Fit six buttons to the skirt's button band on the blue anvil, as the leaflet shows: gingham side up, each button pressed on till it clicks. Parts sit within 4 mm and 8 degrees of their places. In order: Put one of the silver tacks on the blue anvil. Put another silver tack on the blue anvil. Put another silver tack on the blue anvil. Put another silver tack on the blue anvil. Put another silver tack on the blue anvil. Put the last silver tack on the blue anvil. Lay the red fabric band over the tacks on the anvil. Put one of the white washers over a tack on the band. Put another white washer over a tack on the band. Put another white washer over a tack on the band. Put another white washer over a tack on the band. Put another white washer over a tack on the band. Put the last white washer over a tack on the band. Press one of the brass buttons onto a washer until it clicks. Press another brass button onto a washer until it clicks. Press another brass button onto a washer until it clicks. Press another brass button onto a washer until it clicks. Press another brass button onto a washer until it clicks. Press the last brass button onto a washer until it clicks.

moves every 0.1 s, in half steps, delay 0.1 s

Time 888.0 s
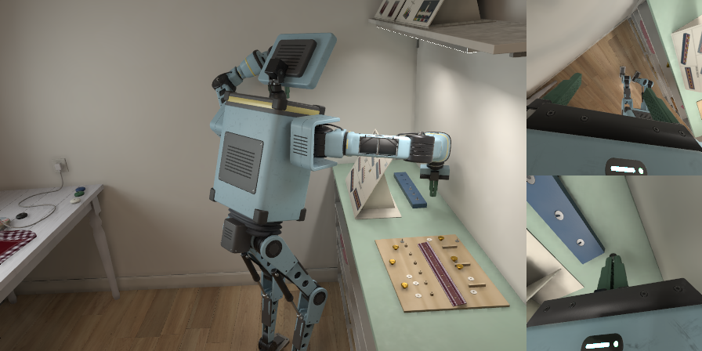C522 R662699663500600500596500471002e628623602 L503606777500600500569500428110e431586778

B505506560
R500498500 B505505551
R500498500502500499500 B504504541
B503503530
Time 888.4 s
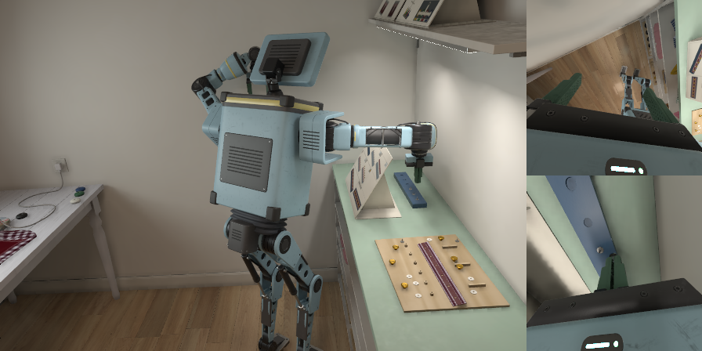C522 R657699696500600500599500488002e633623628 L480606781500600500581500441110e412586770

B502502518
hold
hold
R494518502 B500500500
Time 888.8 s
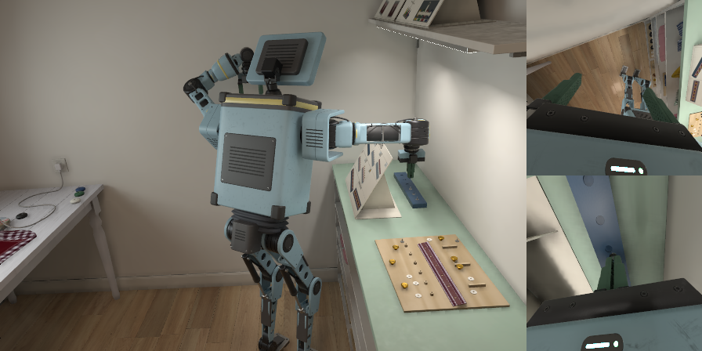C522 R655699705500600501600500492002e634623633 L474606781500600500583500445110e408586768

R486532504
R487534506
R493526504
R498514501
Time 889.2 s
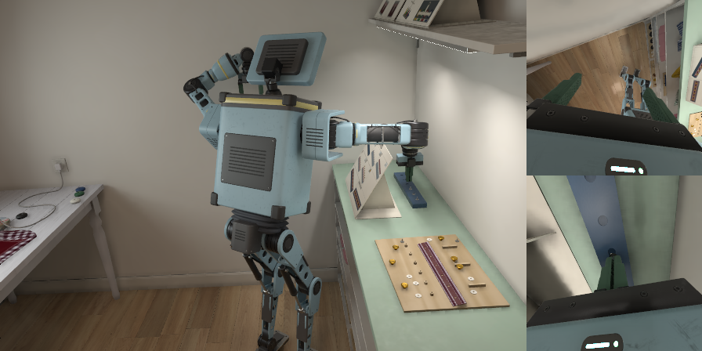C522 R652705706500600501600500493002e634625635 L474606781500600500583500445110e408586768

R499504498
hold
hold
R499504503
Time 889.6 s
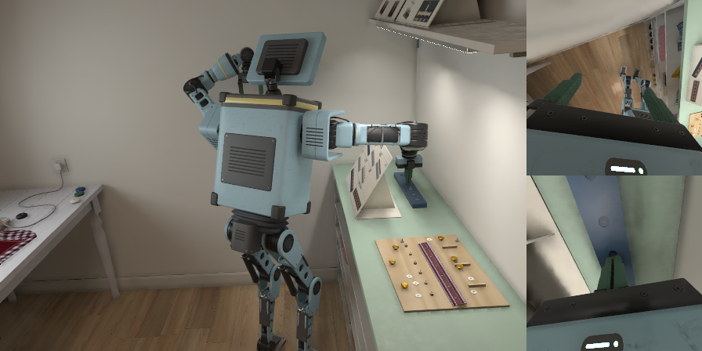C522 R652706706500600501600500493002e634625634 L474606781500600500583500445110e408586768

R499508503497500499500
R501510502
R500508500500500500500
R500504500
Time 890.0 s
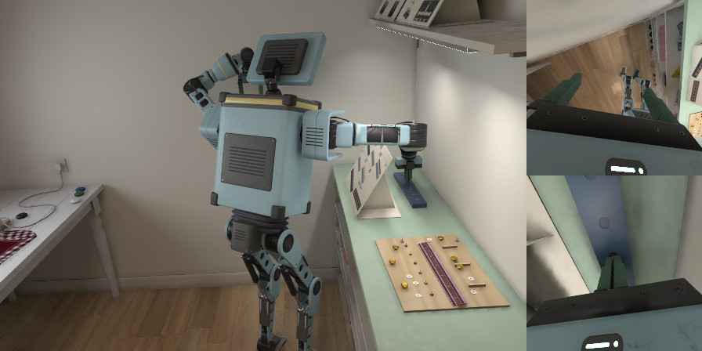C522 R652708706500600500600500492002e634626636 L474606781500600500583500445110e408586768

hold
hold
hold
R500500500500500500514
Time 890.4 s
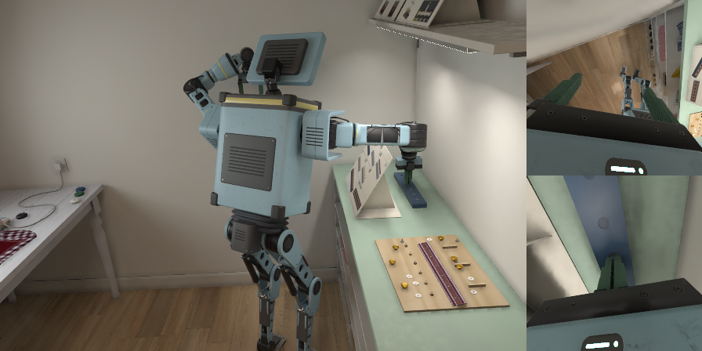C522 R652708706500600500600500493002e634626636 L474606781500600500583500445110e408586768

hold
hold
hold
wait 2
R500482500
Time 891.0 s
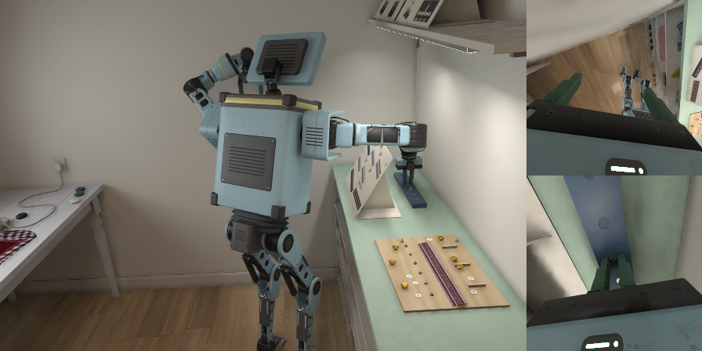C522 R652708706500600500600500493016e634626636 L474606781500600500583500445110e408586768

R501464497
R501454480
R500458454
R505472425
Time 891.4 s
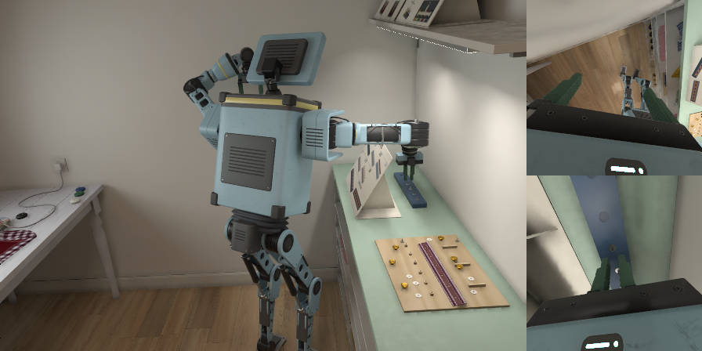C522 R652699701500600500600500493016e634623629 L474606781500600500583500445110e408586768

R505492403
R505500393
R504500391
R505500393
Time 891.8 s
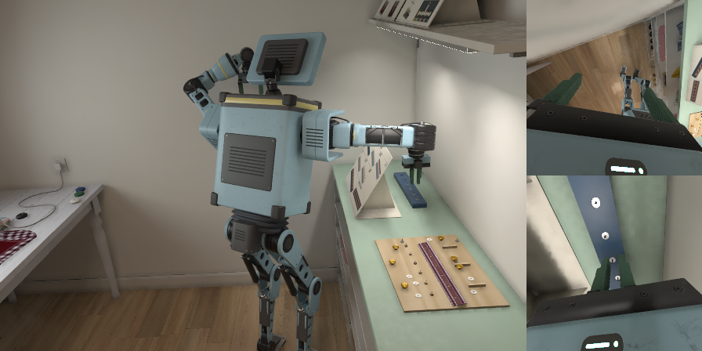C522 R654698676501600500600499493016e632620608 L474606781500600500583500445110e408586768

R506500395
R505500393501498502500
R504500394
R504500394
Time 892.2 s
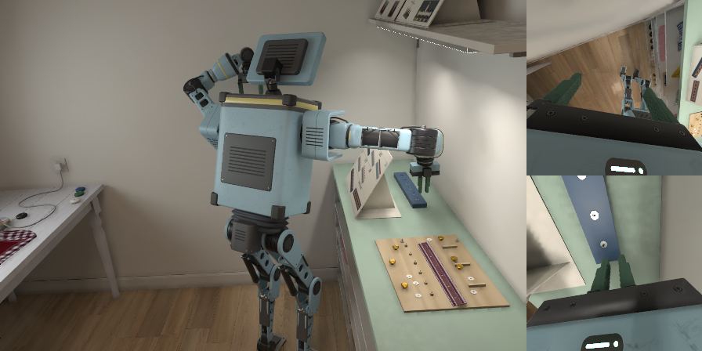C522 R655698652500600501600500494016e624617588 L474606781500600500583500445110e408586768

R506500395
R506500395e453490433
R506500395e448494436
R505500393e451492444
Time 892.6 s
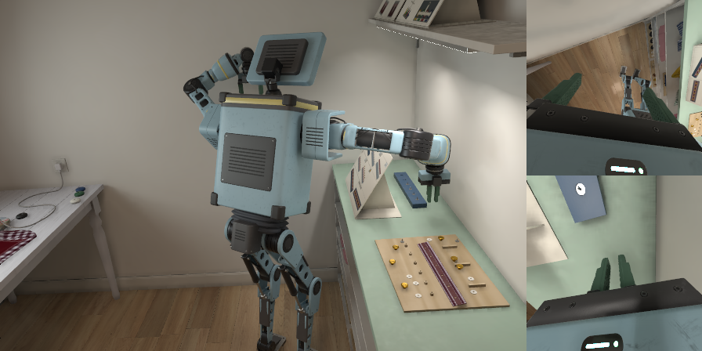C522 R657698632500600501600500494016e613615574 L474606781500600500583500445110e408587768

R505500393498498501500e448488448
R508500396e450488454
R504504394
R508500396
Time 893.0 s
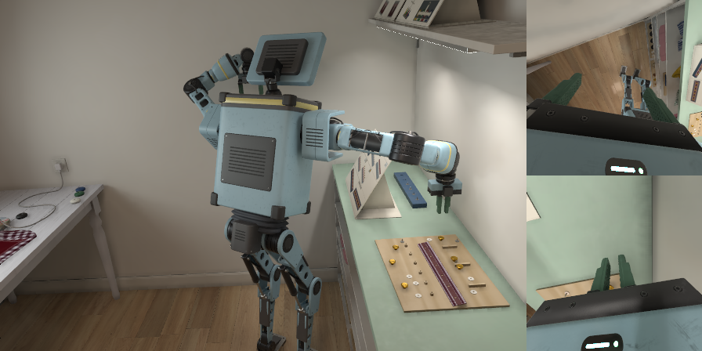C522 R658698608500600500600500495016e603612563 L474606781500600500583500445110e408586768

R506510395
R506516405e469498480
R505520417e474506483
R504520437
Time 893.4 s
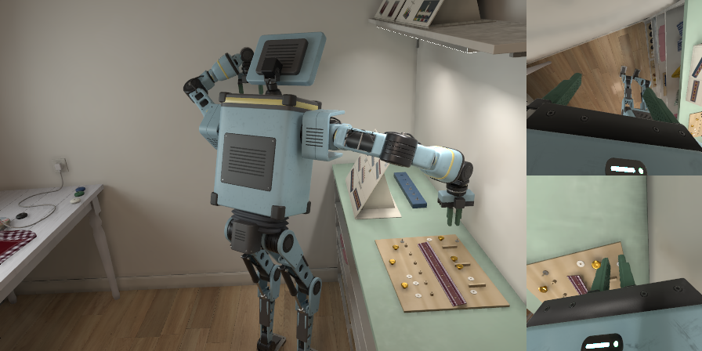C522 R659701587499600500600501495016e596612559 L474606781500600500583500445110e408586768

R503518457
R502510477
R501502494
R500500500
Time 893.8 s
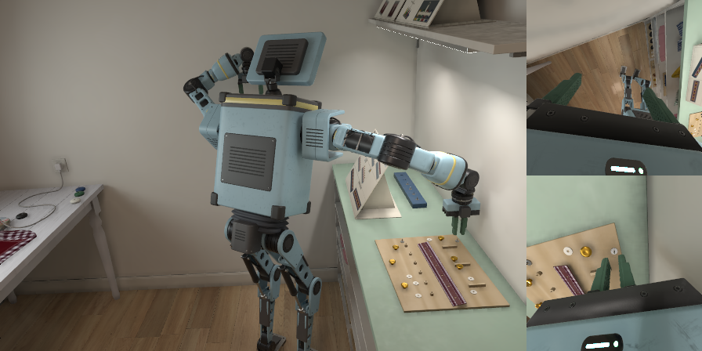C522 R659704581500600500600500495016e595612558 L474606781500600500583500445110e408586768

hold
R500502500
R500516500502500499500
R502530499
R502532499
R500526500
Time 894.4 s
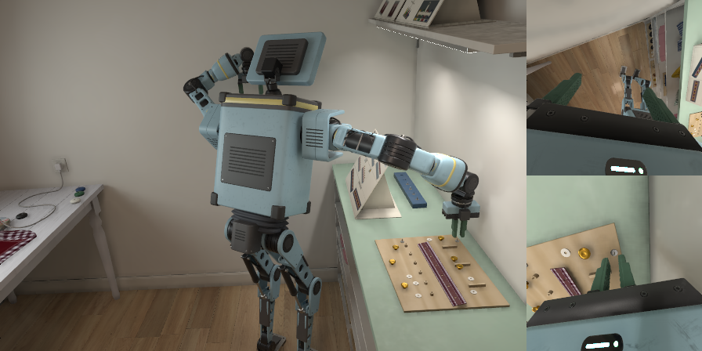C522 R660708581500600500600500495016e597614559 L474606781500600500583500445110e408586768

R498514501
R500504500
hold
R500500500500500500484
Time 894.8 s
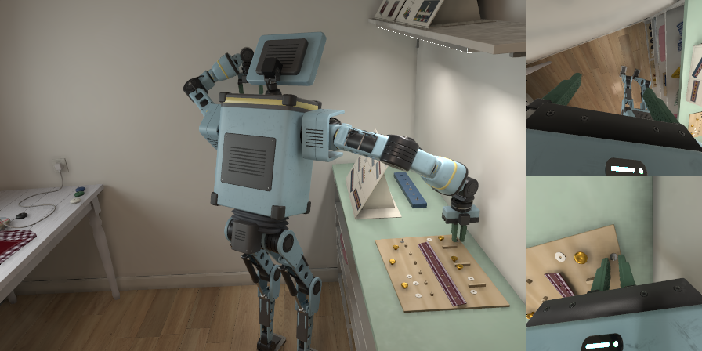C522 R660711581500600500600500495016e598614560 L474606781500600500583500445110e408586768

hold
hold
hold
hold
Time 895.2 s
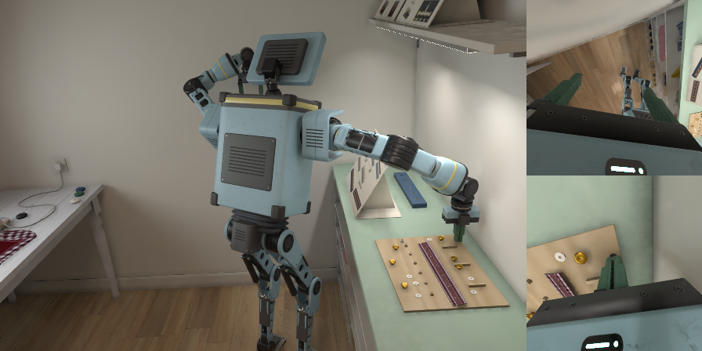C522 R660711581500600500600500495003e598614560 L474606781500600500583500445110e408586768

hold
R500484500
R501464504e483494489
R499446517e483492489
R497440536e488486493
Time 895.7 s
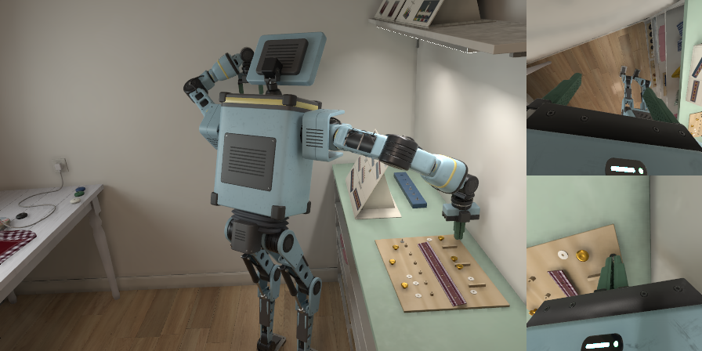C522 R660705582500600500600500495003e595613558 L474606781500600500583500445110e408586768

R497460567e509490506
R497484596e526498517
R497498610e539504527
R495500612e547506534
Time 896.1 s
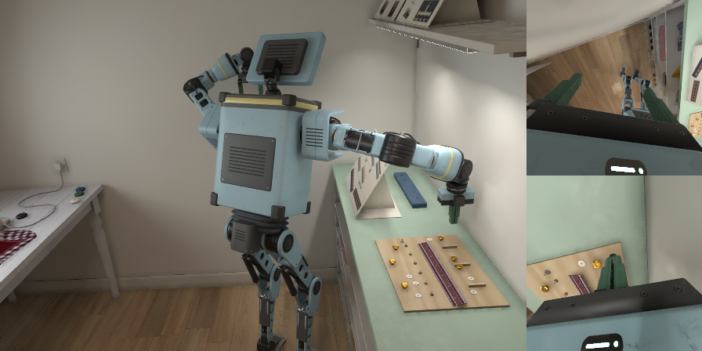C522 R659698598500600500600500495003e600612561 L474606781499600500583500445110e408586768

R494500610e546508537
R495500607e551510543
R496500609e551512548
R496500609e554514555
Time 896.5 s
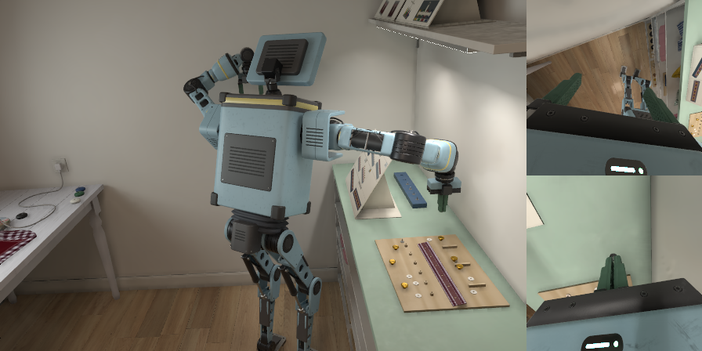C522 R658698622500600500600500494003e611614571 L474606781500600500583500445110e408586767

R495502607e550514560
R497498610
R493502608
R495498612
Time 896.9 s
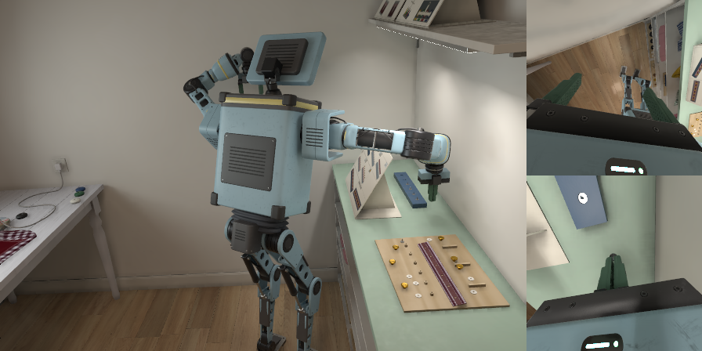C522 R656698647500600501600500494003e622617585 L474606781499600500583500445110e408586768

R495502607499500498500
R497500608
R496500609
R496500609e528508592
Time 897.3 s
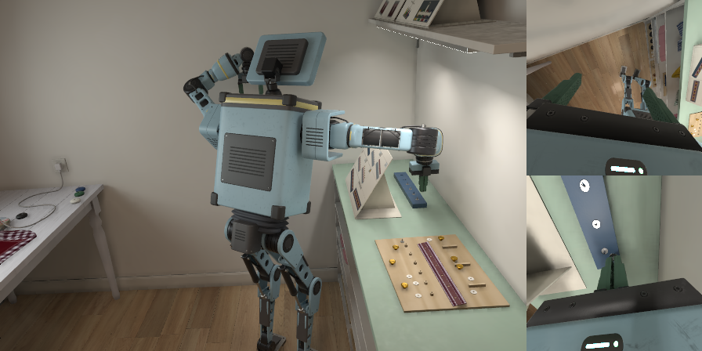C522 R655698671500600500600500494003e630620604 L474606781499600500583500445110e408586768

R496500609e523504600
R497498610
R496502609
R496506606
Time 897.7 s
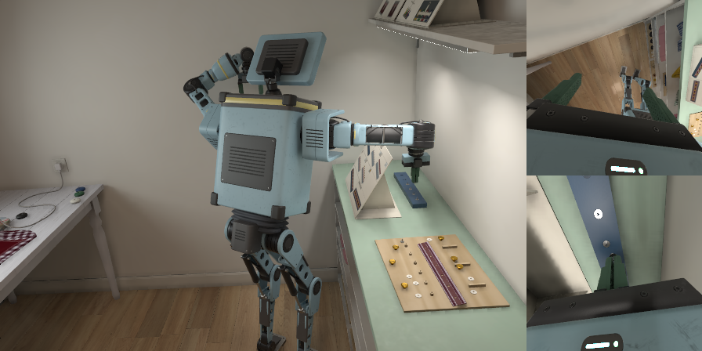C522 R654698695500600500600500494003e634622626 L474606781500600500583500445110e408586768

R497510600
R497516589
R497516567
R497514545
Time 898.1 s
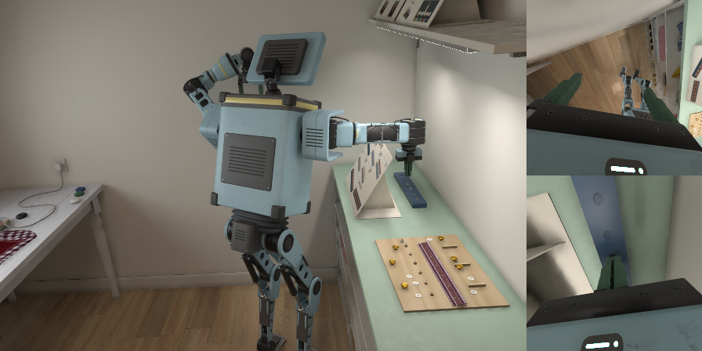C522 R653701717500600500600500494003e632625645 L474606781499600500583500445110e408586768

R501514523
R502516506
R502516499
R499514498
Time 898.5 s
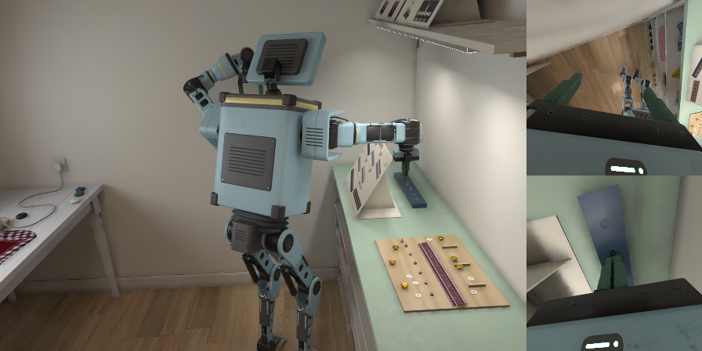C522 R653704720500600500600500494003e631627649 L474606781500600500583500445110e408586768

R500508500
hold
hold
R500500500500502500500
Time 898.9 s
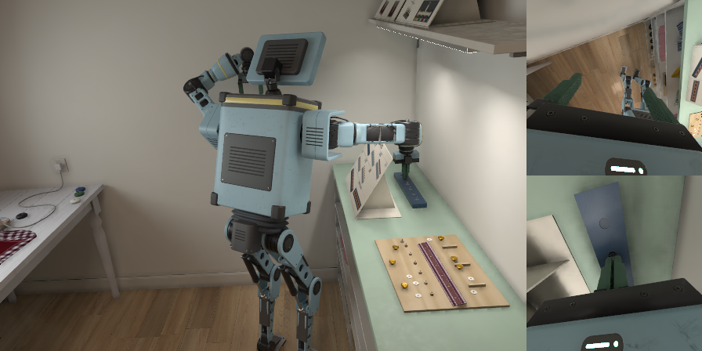C522 R653706720500600500600500494003e631628649 L474606781500600500583500445110e408586768

hold
hold
R497506499
R497510499
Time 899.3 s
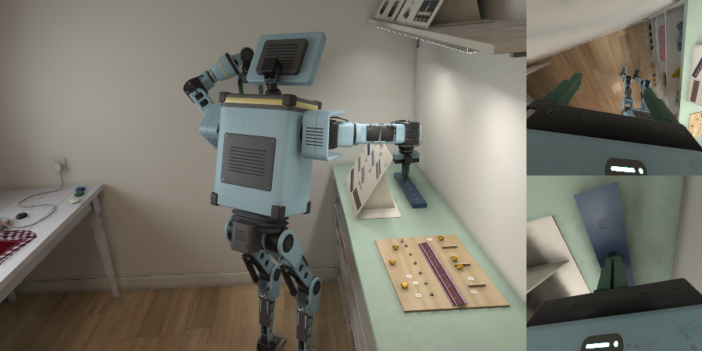C522 R653706720500600501600500493003e631628649 L474606781500600500583500445110e408586768

R497510499
R499508498
R499506498
hold
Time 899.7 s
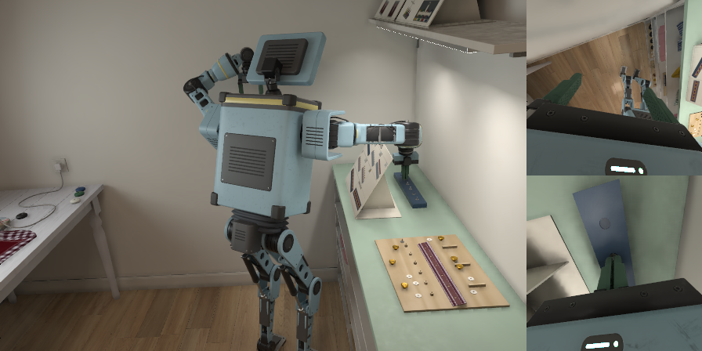C522 R653708720500600501600500494003e631629649 L474606781500600500583500445110e408586768

hold
R500502500500500500514
hold
hold
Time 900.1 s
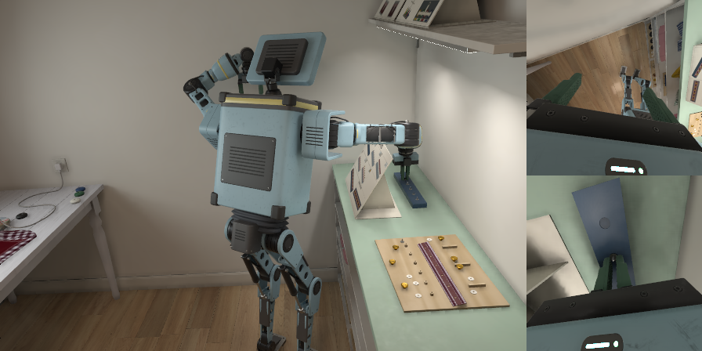C522 R653708720500600501600500494017e631629649 L474606781500600500583500445110e408586768

hold
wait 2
R500482500
R499464498
R493454486500498500500
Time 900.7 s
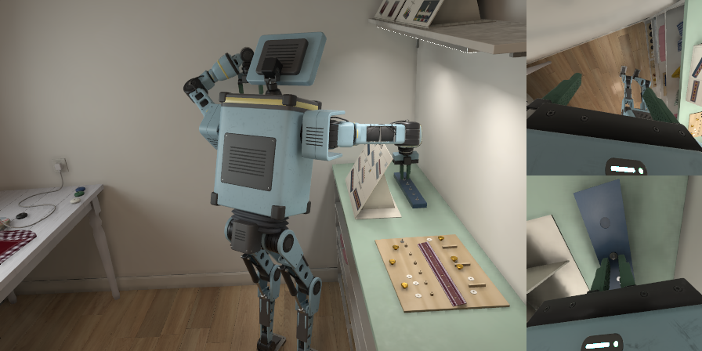C522 R652704720500600501600500494017e631627648 L474606781500600500583500445110e408586768

R483456468
R469472443498496501500e513474433
R459490424498496501500
R455500415498496501500
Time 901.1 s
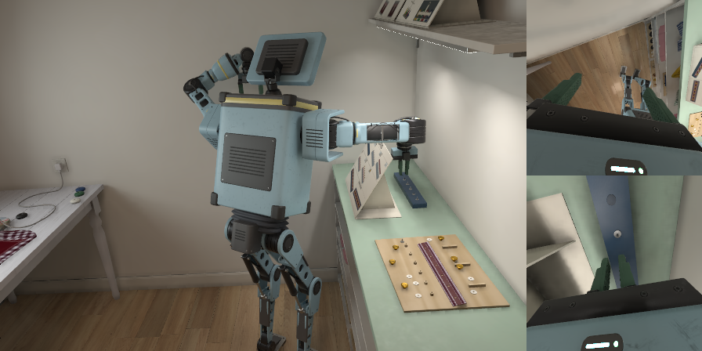C522 R646698708501600500600499496017e634622634 L474606781499600500583500445110e408586768

R457500418501496502500
R460502426501496502500
R464502435498496501500
R472500451498496501500
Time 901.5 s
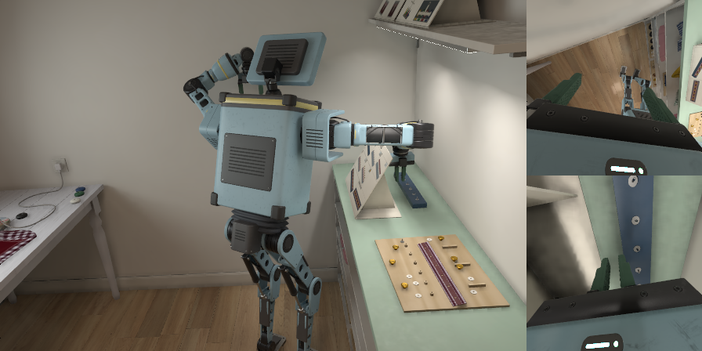C522 R638698692501600501600499499017e634621617 L474606781500600500583500445110e408586768

R482500466
R492500484
hold
hold
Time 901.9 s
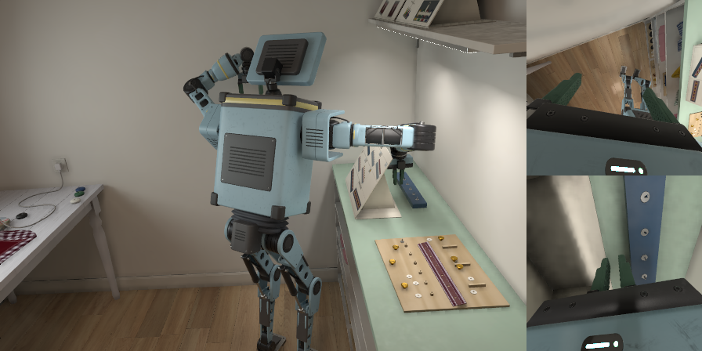C522 R635698687500600500600500500017e633621613 L474606781500600500583500445110e408586768

hold
B499500497
B498498486
B496496472
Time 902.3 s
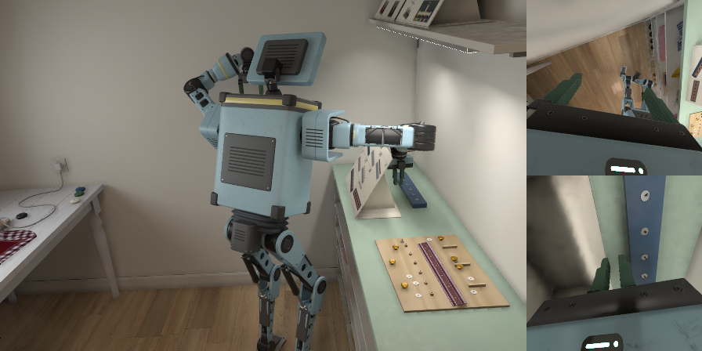C522 R636698685500600500600500499017e632621610 L476606781500600500582500443110e410586769

B494495457
B492494446
B490493438
B489492432
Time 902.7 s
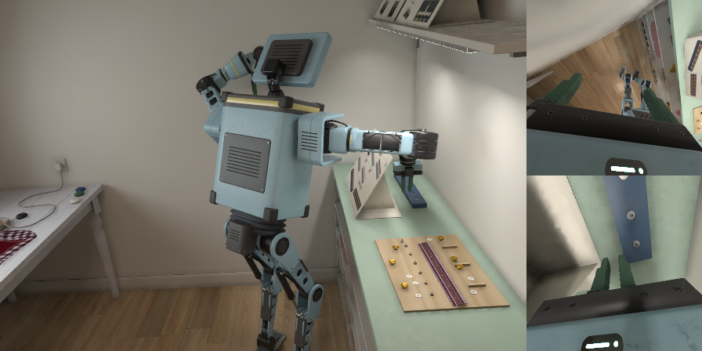C522 R639698658500600500599500483017e624621585 L497606778499600500573500431110e429586776

R499500499 B489492429
B489492430
B490492435
B491493442
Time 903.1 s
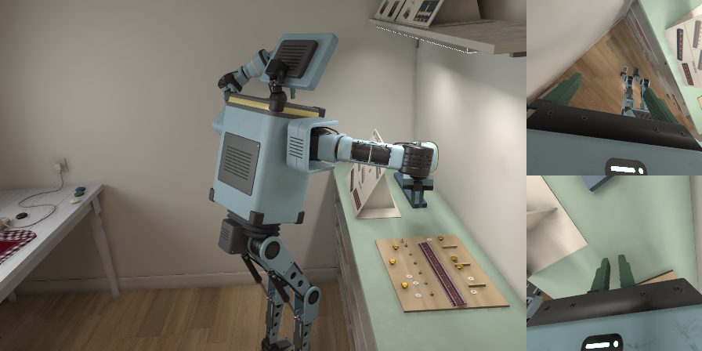C522 R636698620500600500593500463017e606621552 L523606768499600500556500417110e456586781

B493495452
B495496464
B497498479
hold
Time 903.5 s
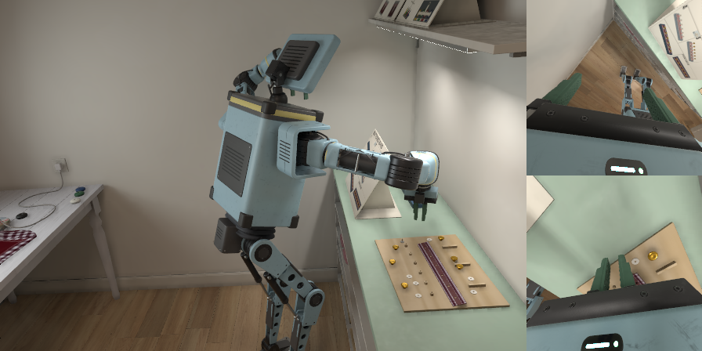C522 R631698601500600500588500452017e593621537 L535606760499600500547501412110e471586781

hold
hold
hold
hold
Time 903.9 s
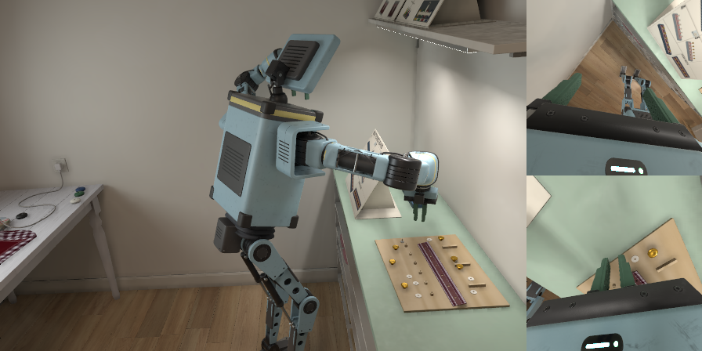C522 R631698602500600500588500452017e594621537 L535606761500600500547500412110e470586781

R484500487
R466500475500498500500
R450504462500496500500
R438508454
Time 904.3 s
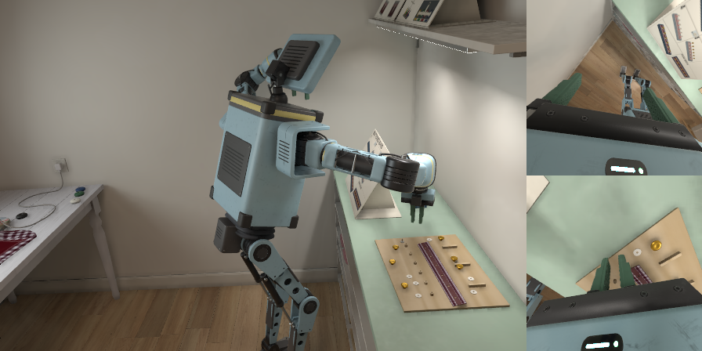C522 R625699597500600500589500454017e589620532 L535606761500600500547500412110e470586781

R436516451500498500500
R440520455
R454520467
R469516477
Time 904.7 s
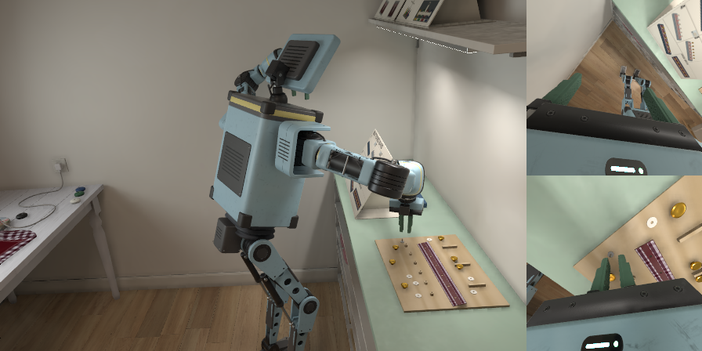C522 R612702587501600500589499455017e578619523 L535606761500600500547500412110e470586781

R484510487
hold
hold
hold
hold
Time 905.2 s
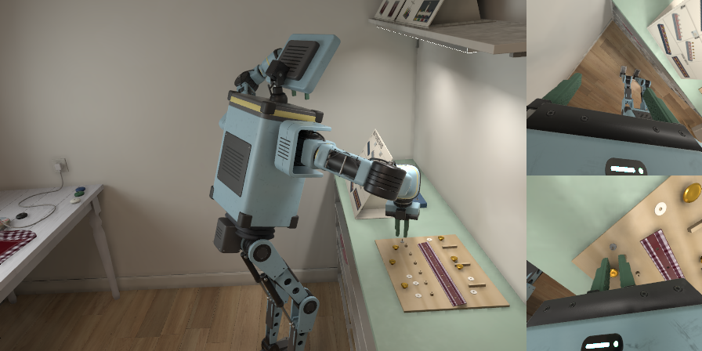C522 R610704585500600500589500455017e577619522 L535606761500600500547500412110e470586781

hold
R502500501
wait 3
R503516506502498501500
R505530512
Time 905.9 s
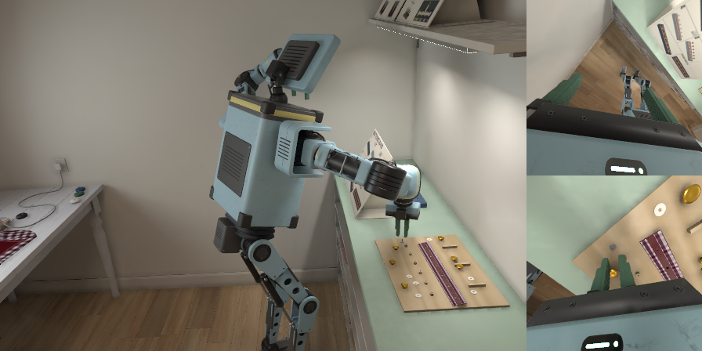C522 R611705586500600501589500455017e578620523 L535606761500600500547500412110e470586781

R504534509
R504528502
R500516500
R498506499
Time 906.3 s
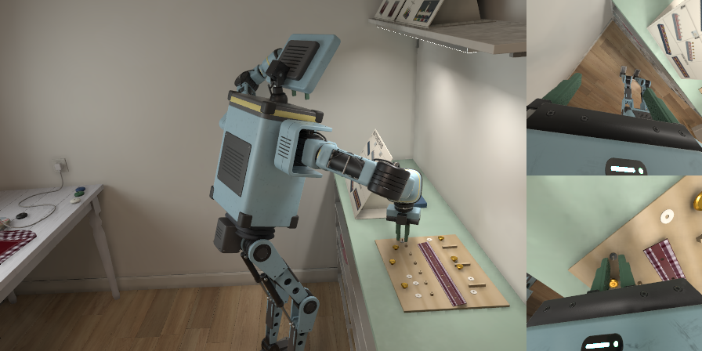C522 R612711587500600501589500455017e580621525 L535606761500600500547500412110e470586781

hold
R500500500500500500484
hold
hold
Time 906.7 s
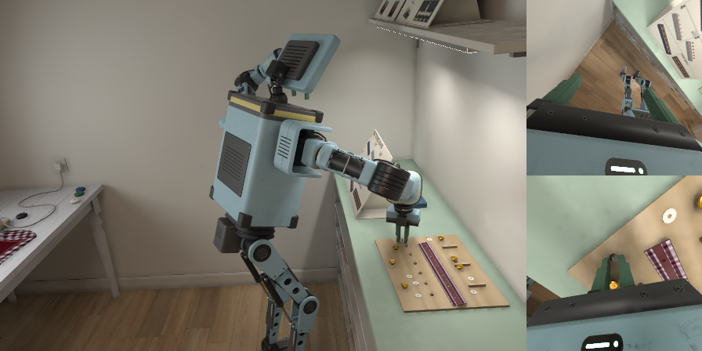C522 R611711587500600501589500455003e580621525 L535606761500600500547500412110e470586781

hold
hold
hold
R500482500
R503462499500502500500
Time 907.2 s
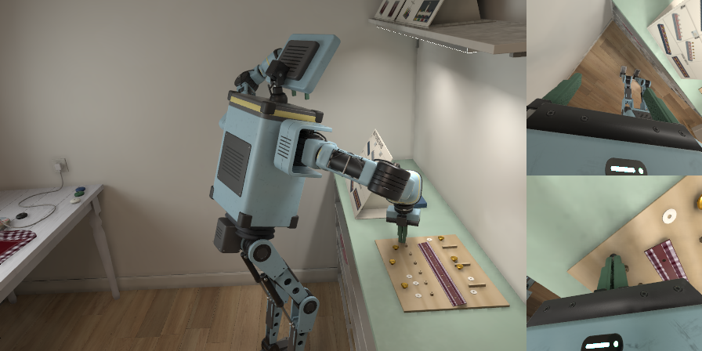C522 R611710587500600501590500455003e580621524 L535606761500600500547500412110e470586781

R515448501500504500500
R534442504500506500500
R564460506497510501500
R589486510497514501500
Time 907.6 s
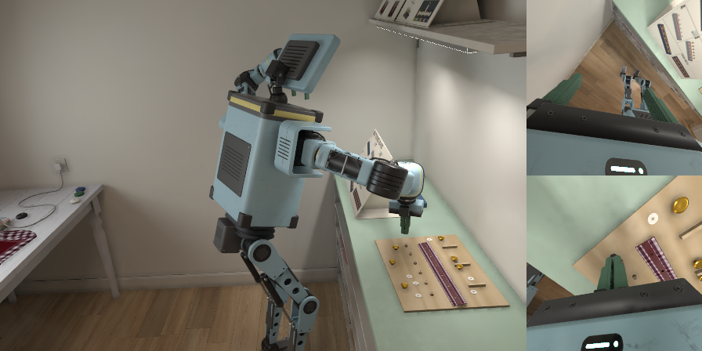C522 R617699588500600501588500452003e581620525 L535606761500600500547500412110e470586781

R596498511500516500500e547502540
R588500510501516498500
R569498507499512497500
R545500505498508499500
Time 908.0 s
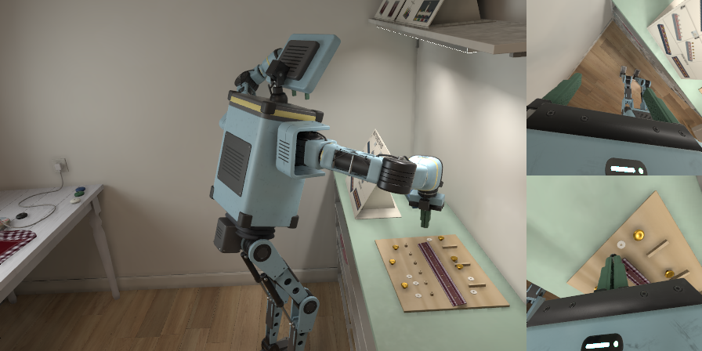C522 R636698590499600500581501442003e590620533 L535606761500600500547500412110e470586781

R524500501
hold
hold
hold
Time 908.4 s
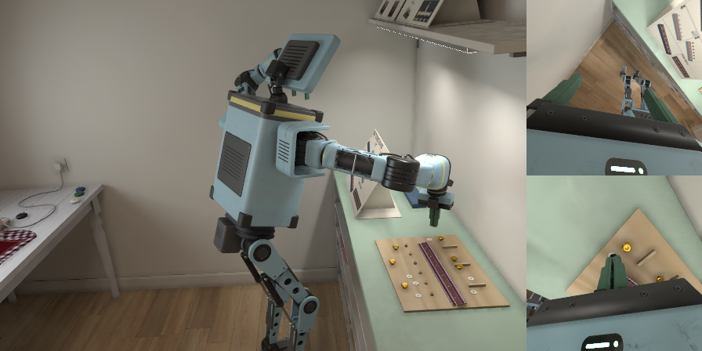C522 R641698590500600500580500440003e591621535 L535606761500600500547500412110e470586781

hold
B500500501
B501501507
B503503518
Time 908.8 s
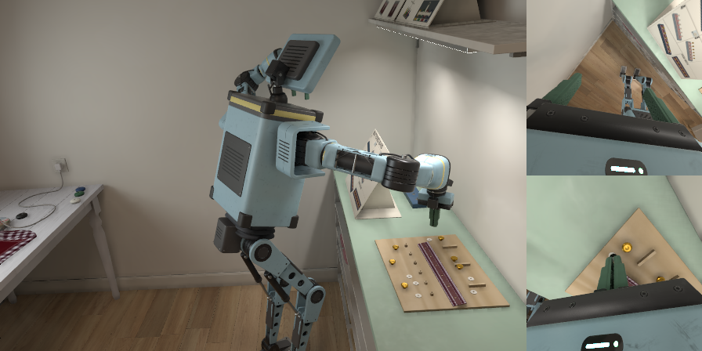C522 R641698591500600500581500441003e592621536 L534606761500600500547500412110e469586781

R499500502 B506504530
B508506542
B509507552
B511509561
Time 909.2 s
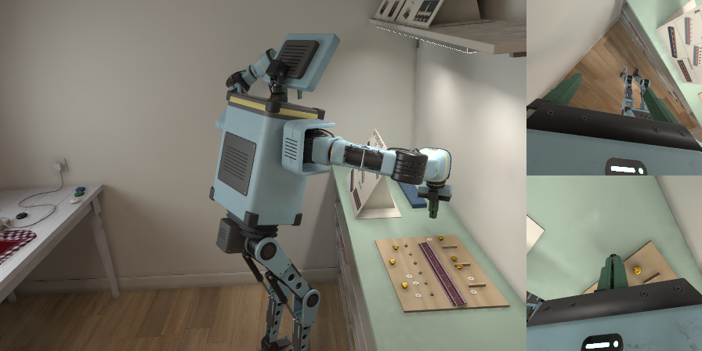C522 R648699614500600500587500451003e606621553 L521606769500600500558500418110e454586781

B512510568
B513510573
B513510575
B513511575
